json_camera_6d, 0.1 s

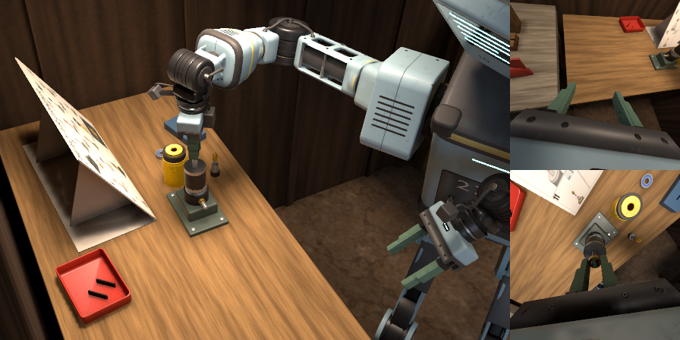R -133 -45 1336, -4 73 68, 11 -68 73, 21. L 264 169 1085, -73 58 37, -16 -67 72, 68. Base. Camera 1078, 4 -73 -68
{"right": {"position": [-0.133, -0.045, 1.336], "rotation": [-0.994, -0.099, 0.052, 0.106, -0.678, 0.727], "gripper": 0.021}, "left": {"position": [0.264, 0.169, 1.085], "rotation": [-0.663, -0.468, -0.584, -0.164, -0.671, 0.723], "gripper": 0.068}, "base": [0.000, 0.000, 0.000]}

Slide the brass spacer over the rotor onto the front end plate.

{"right": {"position": [-0.133, -0.035, 1.344], "rotation": [-0.994, -0.099, 0.052, 0.106, -0.679, 0.727], "gripper": 0.000}, "left": {"position": [0.264, 0.169, 1.085], "rotation": [-0.663, -0.468, -0.584, -0.164, -0.671, 0.723], "gripper": 0.068}, "base": [0.000, 0.000, 0.000]}
